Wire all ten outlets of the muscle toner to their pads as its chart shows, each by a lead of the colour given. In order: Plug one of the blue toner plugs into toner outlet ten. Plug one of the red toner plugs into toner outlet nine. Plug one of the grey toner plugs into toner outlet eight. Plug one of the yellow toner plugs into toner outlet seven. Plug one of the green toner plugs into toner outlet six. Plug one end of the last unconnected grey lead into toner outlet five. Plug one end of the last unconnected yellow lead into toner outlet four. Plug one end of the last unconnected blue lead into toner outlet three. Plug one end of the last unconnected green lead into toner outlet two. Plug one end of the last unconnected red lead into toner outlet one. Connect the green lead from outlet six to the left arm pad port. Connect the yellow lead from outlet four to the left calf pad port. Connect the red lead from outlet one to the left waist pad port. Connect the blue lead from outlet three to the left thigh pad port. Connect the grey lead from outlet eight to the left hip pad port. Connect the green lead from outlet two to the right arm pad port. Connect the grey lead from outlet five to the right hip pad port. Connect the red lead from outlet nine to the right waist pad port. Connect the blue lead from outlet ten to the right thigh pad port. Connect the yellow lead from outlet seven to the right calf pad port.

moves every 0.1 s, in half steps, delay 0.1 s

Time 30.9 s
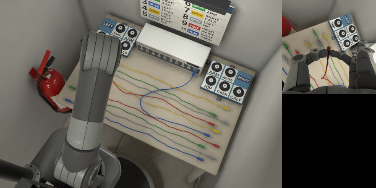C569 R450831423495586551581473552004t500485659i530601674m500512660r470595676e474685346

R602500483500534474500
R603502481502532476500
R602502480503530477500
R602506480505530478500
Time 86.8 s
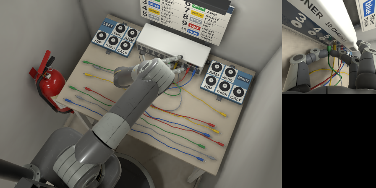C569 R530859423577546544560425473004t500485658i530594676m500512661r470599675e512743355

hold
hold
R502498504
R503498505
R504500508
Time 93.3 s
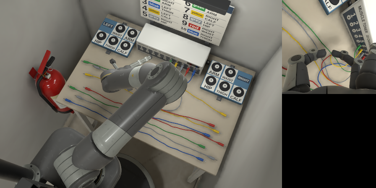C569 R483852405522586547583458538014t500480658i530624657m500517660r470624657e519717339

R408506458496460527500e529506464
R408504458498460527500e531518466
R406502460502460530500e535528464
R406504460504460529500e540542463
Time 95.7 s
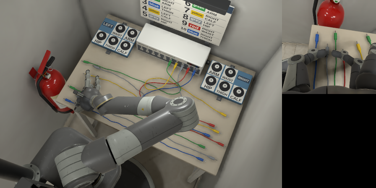C569 R419866385442570541544485588014t500480658i530624657m500517660r470624657e535760327

R500512500t500505500m500495500
R500508500e504518488
Rt500505500m500495500e502514491
Rt500504500m500495500
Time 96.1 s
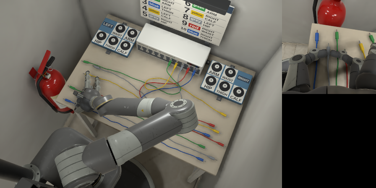C569 R418868385442570541545485588006t500484658i530624657m500513660r470624657e534764326

Rt500504500m500495500
Rt500501499m500497498
Rt500506497i500496503m500490494r500495504
Rt500510494i500493506m500483490r500493506
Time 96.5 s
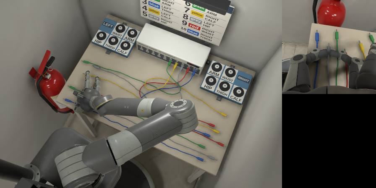C569 R418868385442570541545485588004t500484658i530623658m500512660r470623658e534764327

Rt500512493i500493506m500480488r500492506
R502500501t500515491i500492506m500477485r500492506
R502492501i500492506m500476483r500492506
R505480504501502498500t500516490i500492506m500475483r500492505
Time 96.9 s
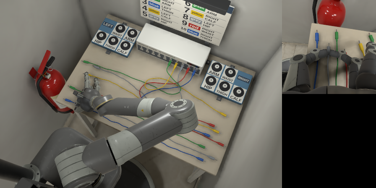C569 R419868385442570542545485588004t500484659i530614666m500512661r470614665e534763327

R511464509497508495500i500492505r500492505
R520448519493514489500i500492505r500492505
R533434529491518485500i500494504r500492505
R544430538490524481500i500494503r500492504
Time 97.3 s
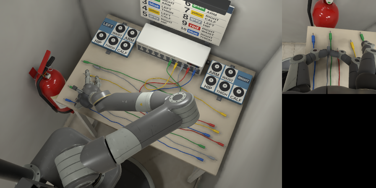C569 R422859388449575543550485585004t500484659i530605671m500511661r470605671e534753329

R553430543489528478500i500496502r500491504
R560434544491532477500e448370522
R566446539492534475500i500497501r500496502e446390515
R573460531493538474500e445408517
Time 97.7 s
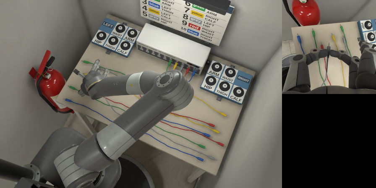C569 R435844397472584546566482573004t500484659i530601674m500511661r470596675e525725335

R581476527496542471500i500497501e447432521
R585490523498544470500i500496501e450456526
R592496521501544470500e453472532
R597500520505544468500e458486535
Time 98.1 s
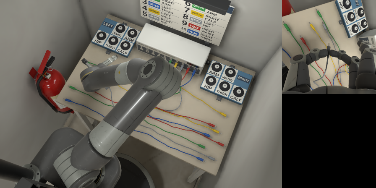C569 R454840403505588547581469550004t500484659i530595676m500511661r470595676e514709339

R599506521508542468500e463502539
R599510521511540470500e467514540
R600516523514538473500e471524541
R600522523517536473500e477540543
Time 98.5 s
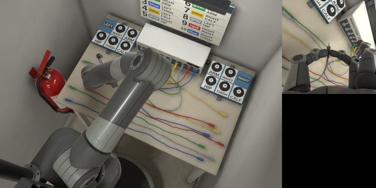C569 R476841407538580547583449521004t500484659i530594676m500511661r470595676e507709346

R599526524517534473500e483552543
R598528526519532474500e487558541
R601526525522528474500e487560538
R596526524522526474500e491562534
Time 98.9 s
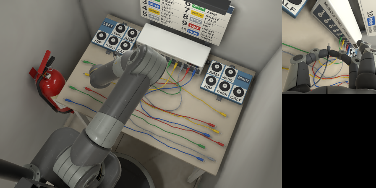C569 R499846413563564544574433493004t500484659i530594676m500511661r470595676e504718354

R583530524518522478500
R568534524515516484500
R549536525512510489500
R534538522506506492500
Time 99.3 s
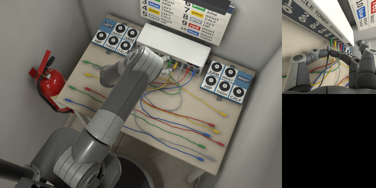C569 R516852418577549541561426474004t500484659i530594676m500511661r470595676e503731360

R520534519
R511524514e502530504
R507512511e506518499
R503506505
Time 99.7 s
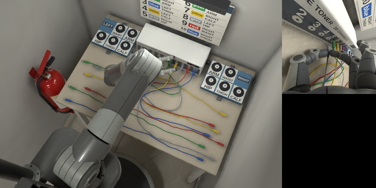C569 R520858423579546540559424471004t500484659i530594676m500511661r470595676e502740362

hold
hold
R500500500
hold
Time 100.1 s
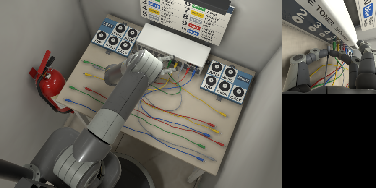C569 R520859423579547540559424472004t500484659i530594676m500511661r470595676e502741362

R502500501
R503500505
R505500509499500502500
R507500511496500502500
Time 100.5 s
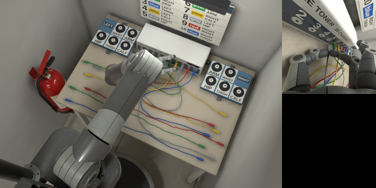C569 R521859424579547540559425472004t500484659i530594676m500511661r470595676e502741362

R507500511
R505500509
R504500508
R502500507
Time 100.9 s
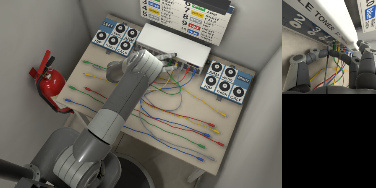C569 R522859426578548539560424473004t500484659i530594676m500511661r470595676e502741362

R501500506
hold
hold
R503500503
R503500505
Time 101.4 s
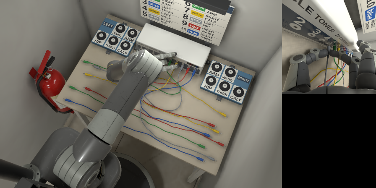C569 R523859427578548539560425473004t500484659i530594676m500511661r470595676e502741362

R504498508
R505498509
R507498511
R505500509
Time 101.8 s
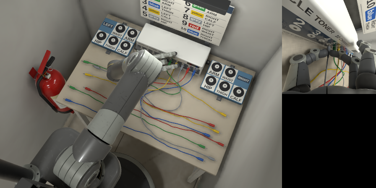C569 R523859428578548539560425473004t500484659i530594676m500511661r470595676e502741362

hold
hold
R503500503500500500500t500513492m500481488
R501498498t500505498m500493497
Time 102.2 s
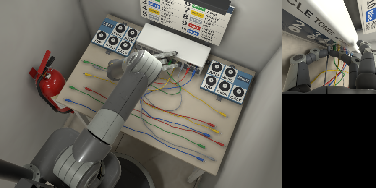C569 R523859428578548539560425473004t500484659i530594676m500511661r470595676e502741362

Rt500499500m500501500
R500500500t500498500m500502500
Rt500496500m500504500
R500502497t500495500m500505500
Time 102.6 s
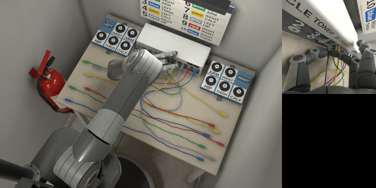C569 R523859428578548539560425473005t500484659i530594676m500512661r470595676e502741362

R502504494501500498500i500513493m500506499r500514493
R506506492t500498499i500517491r500517491
R506508492504498498500i500521488r500520488
R506508492t500507499i500520486m500495500r500519486
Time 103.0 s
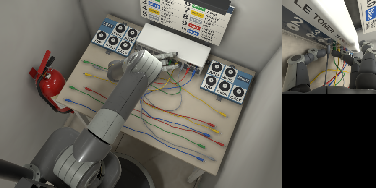C569 R524859427579547540559424473015t500479659i530604671m500518660r470605671e502741362

R504506495t500506499m500495500
Rm500495500
Rt500499500m500499500
Rt500505497i500498502m500490495r500498502
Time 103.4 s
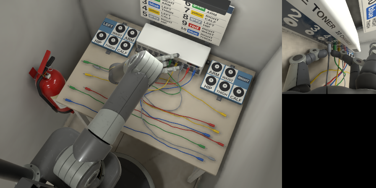C569 R525861426579546541559424472008t500484658i530623658m500515660r470623658e503742362

Rt500511493i500495504m500481488r500494505
Rt500516490i500492506m500475483r500493506
R502500501i500492506m500477485r500492506
R502500507t500516491i500492506m500477485r500492506
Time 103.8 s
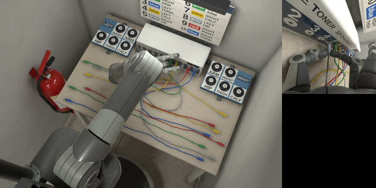C569 R525861427579546541559424472004t500485657i530619661m500512659r470619661e503742362

R505498512i500492505r500492506e504508498
R506498518i500492505m500476485r500492505
R511498522i500492505r500492505
R511498524i500493504r500492505
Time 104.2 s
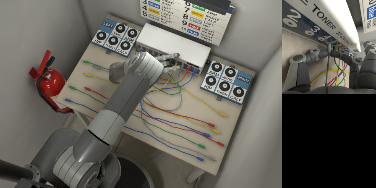C569 R525861427579547541559424472004t500485657i530609668m500512659r470610668e503743362

R509498520i500493504r500492505
R509496520i500494504r500492504
R509496523i500495503r500495502
Ri500494503r500497501
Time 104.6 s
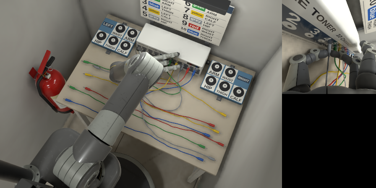C569 R525861428578547541560425472004t500485656i530600673m500513658r470598675e503743362

Rr500497501
hold
hold
R505496512t500508496m500486493r500500501
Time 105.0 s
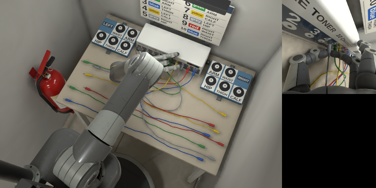C569 R525861428578547541560425472004t500485656i530595676m500513658r470595676e503743362

R502496504t500500501i500501500m500499500r500501500
R502496504t500499500m500501500
R502498504t500498500m500502500
Rt500497500m500503500
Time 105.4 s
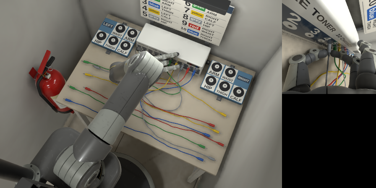C569 R525861428578546541559425472008t500483657i530597676m500514659r470596676e503743362

hold
Rt500498499
Rt500498499
Rt500500499m500498500
R496498499t500501499
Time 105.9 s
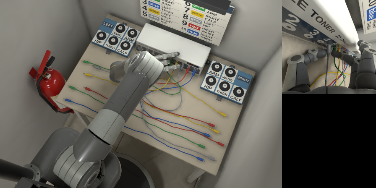C569 R526861428578546541559425472013t500480656i530597676m500517659r470596676e503743362

R491494498
R488486496502502501500t500502500
R486480491i500509495m500501500r500510495
R494468482503508505500t500500502i500517490m500502501r500517490
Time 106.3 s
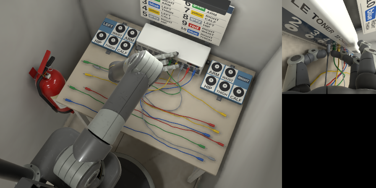C569 R524859428578547541560425471010t500481656i530597676m500515659r470596676e503741362

R504456473507514514500i500516490r500519488e519452477
R523450459510524519500i500515490r500515490e534442461
R537452448512530523500i500511492r500511491e539442452
R548466441515536525500i500509493r500507494e546450444
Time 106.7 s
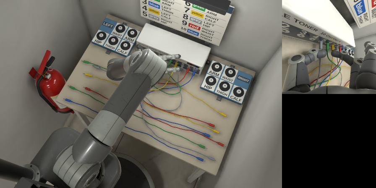C569 R526849420578553534563434458012t500481658i530616664m500516660r470618663e509728354

R552482437517542527500i500506495m500501500r500504496
R553498432515544525500r500505496
R553508432514546524500
R551514431514548521500i500501499r500505496e535494457
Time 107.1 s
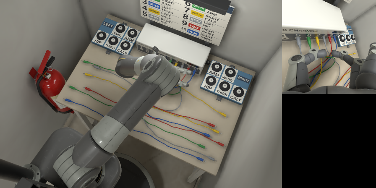C569 R537846406574565517557453432013t500481658i530624658m500517660r470620661e517721343

R553516432513548516500r500504496e534500458
R551518431513550513500r500502498e529502464
R549516431511550512500e524500468
R549514431511550509500e521502471
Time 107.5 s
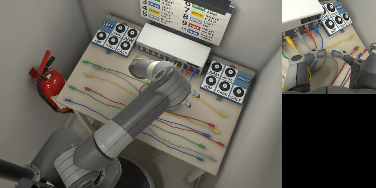C569 R547850392569572500535466413013t500481658i530624657m500517660r470624657e523722336

R550512430509552505500e520504472
R551512431507552504500e516508480
R549512431506552499500t500499500e514510483
R549510431505552497500e513514487
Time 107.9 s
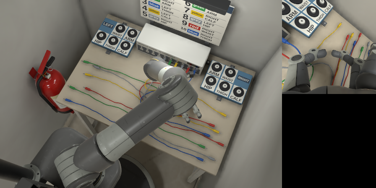C569 R558853376561576480499475403013t500481658i530624657m500517660r470625657e527722330

R549510431504552493500e510514490
R549508431502552491500e509518495
R544508433502550488500e507518498
R541504440500544487500e506516499
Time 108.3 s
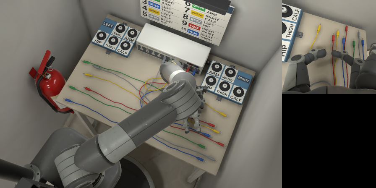C569 R568855360552575459460479411014t500480658i530624657m500517660r470625657e530725327

R535504451499538489500e506520502
R526504465498526490500
R516502477498516493500
R506500489500508497500
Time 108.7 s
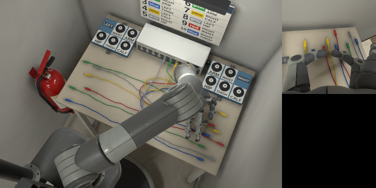C569 R576856348544571445435484426014t500480658i530624657m500517660r470625657e531729327

hold
R500500500
hold
R501500498
R508510491498500499500
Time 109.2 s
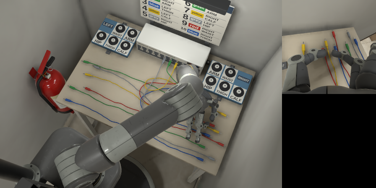C569 R577856347543570444432485428014t500480658i530624657m500517660r470625657e531729327

R517520483
R529532474
R535538469
R526538475e514534486
